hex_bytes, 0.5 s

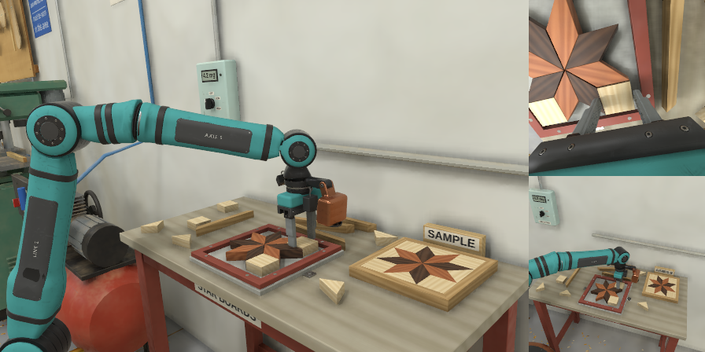R 66 392 1000, 0 100 0, 75 0 66, 57. Camera 1291, -2 22 97, 100 7 0

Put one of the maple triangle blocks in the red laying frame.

7B18997768008008006A2
